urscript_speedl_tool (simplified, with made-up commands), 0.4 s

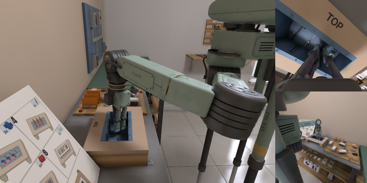R -65 361 563, 0 100 0, -62 0 79, 9. Base. Camera 405, 1 37 93, 100 -2 0

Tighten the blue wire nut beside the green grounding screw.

speedl(in_tool([-0.002, 0.000, 0.001, 0.00, 0.00, 0.59]), a=5)
rq_move(255)
set_base([0.000, 0.000, 0.000])
